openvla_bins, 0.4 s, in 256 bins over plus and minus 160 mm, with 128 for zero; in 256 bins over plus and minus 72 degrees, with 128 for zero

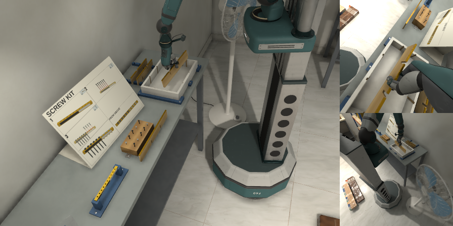R 20 -255 1525, 39 21 90, -41 91 -3, 0, tips 39 53 114, 19 41 116, 6 39 94. Base. Camera 1837, -8 -71 -70

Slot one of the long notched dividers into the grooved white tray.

131 135 130 127 121 123 0 128 128 128 128 128 128 128 128 128 128 128 128
